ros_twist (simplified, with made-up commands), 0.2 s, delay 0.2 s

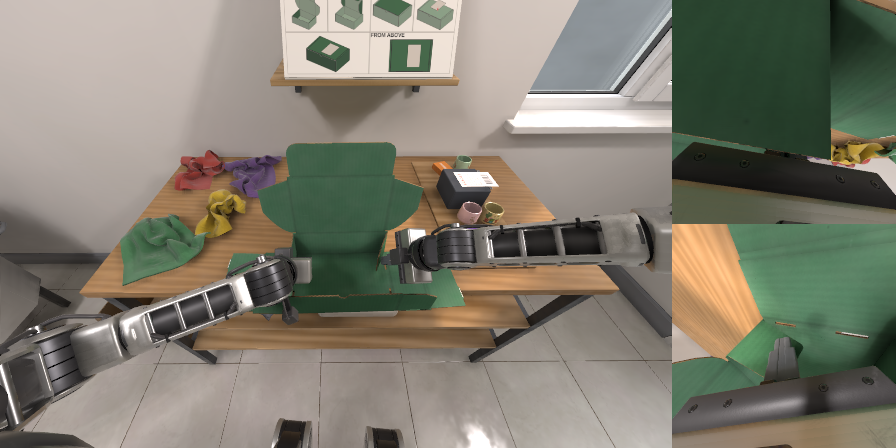R 457 -97 42, 42 41 -81, -86 -11 -49, 0. L 435 135 39, 66 6 -75, -8 100 0, 2. Base. Head 4 47. Camera 119 5 528, 68 5 -73, 7 -100 0

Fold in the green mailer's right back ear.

right_twist: {linear: {x: 0.032, y: 0.036, z: 0.000}, angular: {x: -0.34, y: -0.30, z: 0.45}}
right_gripper: {position: 0.000}
left_twist: {linear: {x: 0.000, y: 0.000, z: 0.000}, angular: {x: 0.00, y: 0.00, z: 0.00}}
left_gripper: {position: 0.000}
cmd_vel: {linear: {x: 0.000, y: 0.000}, angular: {z: 0.00}}
head: {pan: 0.00, tilt: 0.00}
